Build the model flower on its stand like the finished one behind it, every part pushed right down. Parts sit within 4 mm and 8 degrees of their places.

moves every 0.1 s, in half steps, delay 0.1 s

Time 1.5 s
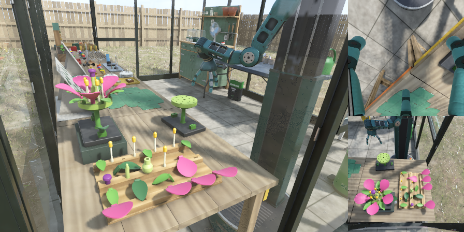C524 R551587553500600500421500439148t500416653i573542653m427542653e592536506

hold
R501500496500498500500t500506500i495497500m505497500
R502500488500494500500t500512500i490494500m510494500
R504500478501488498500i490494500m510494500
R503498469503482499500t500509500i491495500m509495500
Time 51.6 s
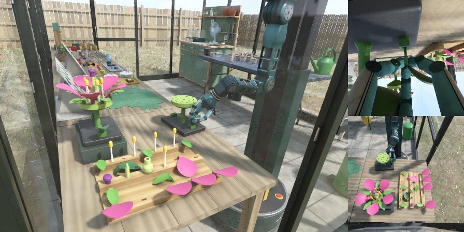C524 R526609483433560456515453413002t500491651i509505651m492504651e623573528

Rt502515491i481482483m512497494
Rt502515491i481482483m511497494
Rt502514492i481482484m511497495
Rt502514492i481482484m511497495
R499512502t502514492i481482484m511497495
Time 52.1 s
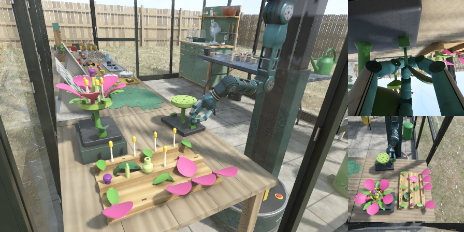C524 R526610483433560456515453413002t500491651i509505651m493504651e623573528

R499514502t502514492i481482484m511497495
Rt502514492i481482484m511497495
Rt502514492i481482484m511497495
Rt502514492i481482484m511497495
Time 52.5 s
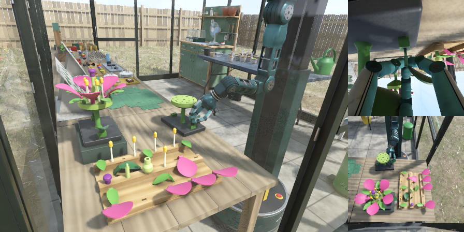C524 R526610483433560456516453413002t500491651i509505651m492504651e623573528

Rt502514492i481482484m511498495
R501510503t502514492i481482484m511498495
R501504503501500496500t502514492i481482484m511498495
R503500503498500499500t502514492i481482484m511498495
R504500506493500508500t502515491i481482483m511498494
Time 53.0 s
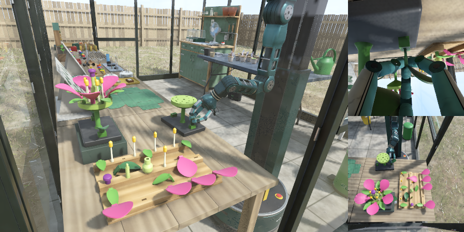C524 R526610483434561456515453413002t500491651i509505651m493504651e623573527

R509500510487500519500t502515491i481482483m511498495
R511500510482500525500t502515491i481482483m510498495
R508500507483500524500t502515491i481481483m510498495
R500498500489500513500t502515491i481481483m510499495
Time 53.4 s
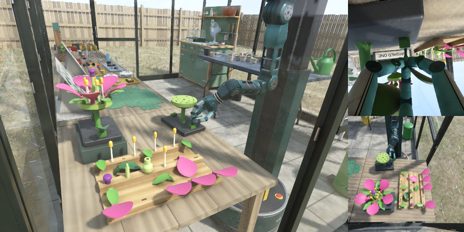C524 R527610484427547451522448418002t500491651i509505651m493504651e629573531

R495496496t502515491i481481483m510499496
R493492495t502515491i481481483m510499496
R497490497t502515491i481481483m509499496
R501488496503502499500t502515491i481481483m509499496
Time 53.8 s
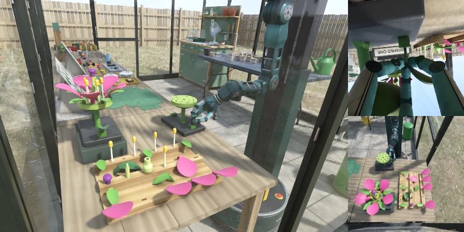C524 R527609483425543449524446419002t500491651i509505651m493504651e631572532

R506492496505502498500t502511494i485484488m506501498
Rt501510495i487486489m505501498
Rt501510495i486486489m505501498
Rt501510494i484484486m505501498
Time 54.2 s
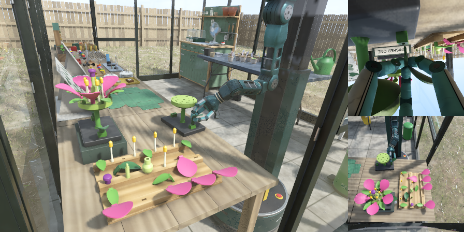C524 R527607483425545451522448418003t500491651i509505652m492504651e630572532

Rt501510494i483484486m505501498
R500502500499500502500t501510494i483484486m505501498
R494506500496500505500t501510494i484484487m505501498
R491508501494498506500t501510494i484484487m505501498
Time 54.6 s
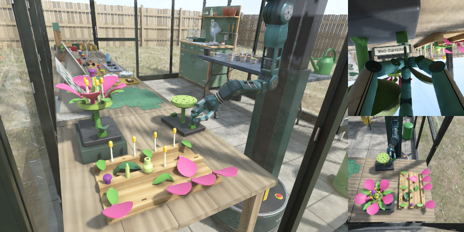C524 R527608483425544451523447418003t500490651i509505651m492504651e630572532

R495508502t501510494i484484487m505501498
R501506503t501510495i484484487m505501499
R507504505t501510495i484484487m505501499
R507504505504502495500t501510495i484484487m506501499
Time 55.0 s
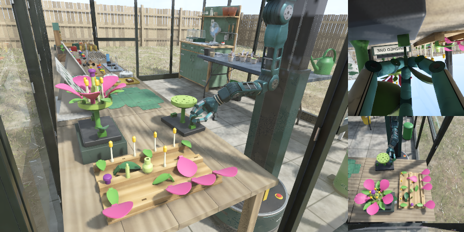C524 R526609483424541449525446420003t500490651i509505651m492505651e631572532

R502502501510502484500t501511494i483483486m507500498
R495502496515500476500t501513493i481482484m509499496
R490504492518498475500t502515491i479481482m511498494
R491506495514500478500t502515491i480481482m512497494
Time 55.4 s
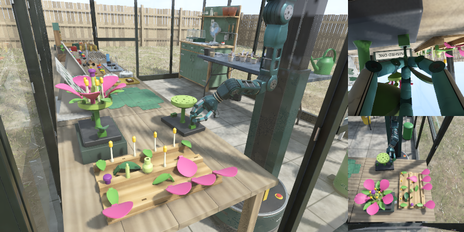C524 R526609483429552453519449416002t500491651i509505651m492504651e628573531

R495512496507500488500t502515491i481482484m512497494
Rt502514492i481482484m512498495
R500516500t502514492i481482484m511498495
Rt502514492i481482484m511498495
